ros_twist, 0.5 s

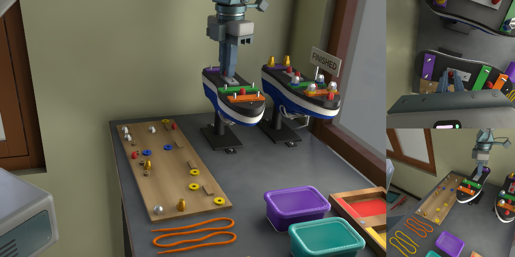R 685 -122 949, 2 -1 -100, -37 -93 0, 13. Base. Camera -107 -527 1229, 76 47 -44, 54 -84 3

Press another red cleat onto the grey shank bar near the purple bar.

twist: {linear: {x: 0.000, y: 0.000, z: -0.012}, angular: {x: 0.00, y: 0.00, z: 0.00}}
gripper: {position: 0.000}
cmd_vel: {linear: {x: 0.000, y: 0.000}, angular: {z: 0.000}}
